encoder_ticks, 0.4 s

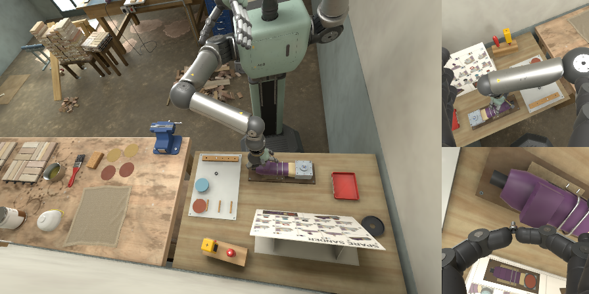R joints 105 27 -114 99 -71 12 52, 528 -133 132, -2 2 -100, -33 94 3, 3, tips 0 -12 129, 23 79 144, 0 8 131, -23 79 145. L joints 163 -1 -82 80 -78 24 -120, 388 -187 708, 69 -38 -61, -58 -80 -15, 126, tips 0 76 145, 23 -74 147, 0 -74 147, -23 -74 147. Torso joints 794. Base. Camera 958 -144 1087, -50 -15 -85, 6 98 -21
3247,2359,756,3180,1243,2186,2635,3,0,-12,129,23,79,144,0,8,131,-23,79,145,3904,2039,1120,2956,1163,2327,685,126,0,76,145,23,-74,147,0,-74,147,-23,-74,147,794,0,0,2048

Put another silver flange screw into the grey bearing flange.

3226,2156,781,2977,1235,2243,2650,0,0,-7,126,23,79,145,0,0,126,-23,78,145,3904,2039,1121,2957,1163,2326,685,126,0,76,145,23,-74,147,0,-74,147,-23,-74,147,794,0,0,2048
